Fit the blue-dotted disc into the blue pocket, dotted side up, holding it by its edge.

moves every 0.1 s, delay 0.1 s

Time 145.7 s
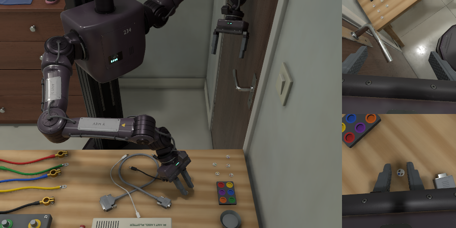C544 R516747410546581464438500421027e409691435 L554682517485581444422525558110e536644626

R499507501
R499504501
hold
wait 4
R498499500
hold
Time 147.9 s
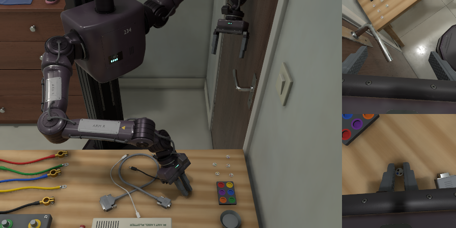C544 R516749410546581464438500421014e408692435 L554682517485581444422525558110e536644626

R516482501500498500500
R529485501500497500500
R542490500500497500500
R550495499500497500500
R552497500500496500500
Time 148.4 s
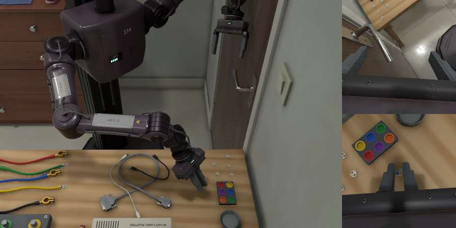C544 R532742410548581466442500419014e421689437 L554682517485581444422525558110e536644626

R548497500500496499500
R537500500499497499500
R525503499499498499500
R514507499
R507509500500499500500
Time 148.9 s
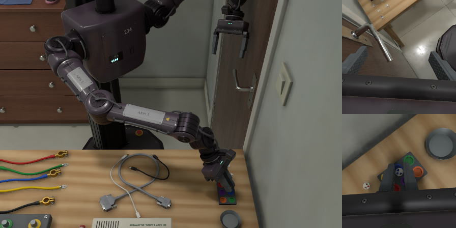C544 R553743410550581469447500415014e444684448 L554682517485581444422525558110e536644626

R502506500
hold
R497500500
hold
hold
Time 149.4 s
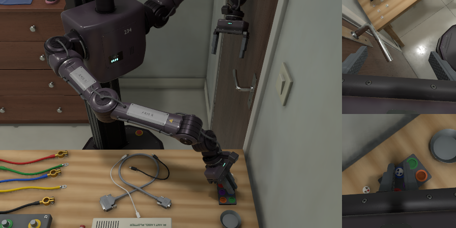C544 R555745410550581469447500415014e447684451 L554682517485581444422525558110e536644626

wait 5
R498502501
R498504501
R498503501
R498502501
hold
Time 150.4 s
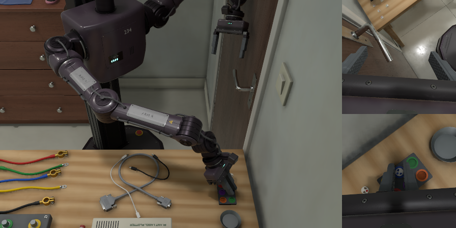C544 R555747410550581469447500415014e447685451 L554682517485581444422525558110e536644626

R498501501
hold
R498501500
hold
hold
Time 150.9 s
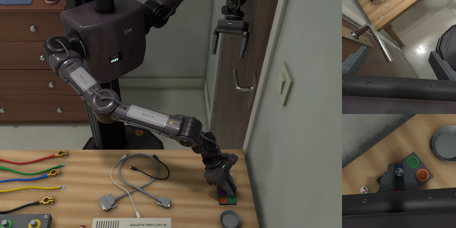C544 R555748410550581469447500415014e447685451 L554682517485581444422525558110e536644626

R498499501
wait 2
R498499501500500499505
hold
R498499500
hold
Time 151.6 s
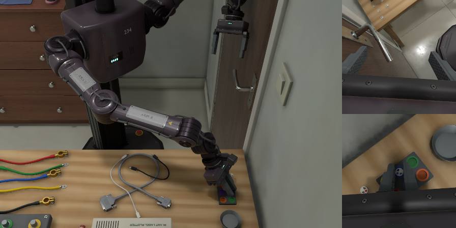C544 R555748410550581469447500415014e447686451 L554682517485581444422525558110e536644626

hold
hold
R498497501
R498493501
R497487501500500500540
R496483502
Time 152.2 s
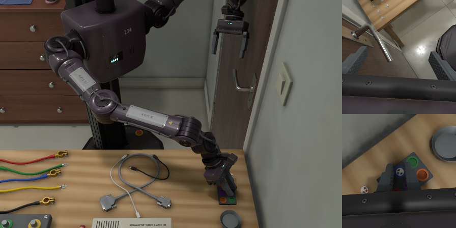C544 R555747410550581469447500415019e447685451 L554682517485581444422525558110e536644626

R495477503
R494470504
R493469503
R494477503
R496486501
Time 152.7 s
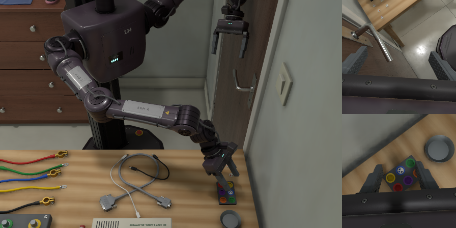C544 R553734411550581469447500415060e444680448 L554682517485581444422525558110e536644626

hold
R498499501
hold
hold
hold
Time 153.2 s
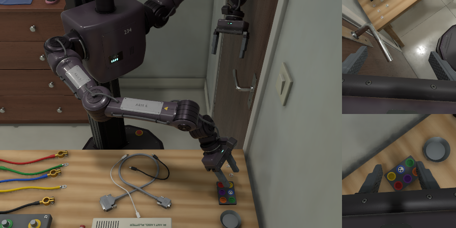C544 R552730411550581469447500415059e443679447 L554682517485581444422525558110e536644626

hold
hold
hold
hold
hold
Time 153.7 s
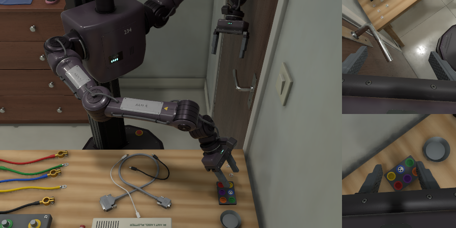C544 R552730411550581469447500415059e443679447 L554682517485581444422525558110e536644626

hold
hold
hold
hold
hold
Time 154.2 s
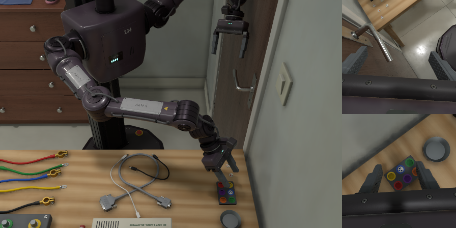C544 R552730411550581469447500415059e443679447 L554682517485581444422525558110e536644626

done
